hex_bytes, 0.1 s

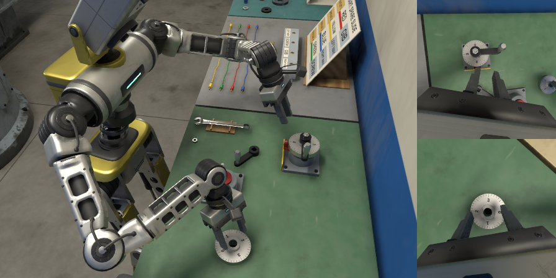R 31 850 478, 25 93 -28, -74 0 -67, 61. L 204 711 794, 37 91 -21, -48 0 -88, 28. Base. Camera 1780, -3 71 70, 100 4 0

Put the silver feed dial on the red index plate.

7CD7FB86D8038067F771B800800800800800800BF9800800800
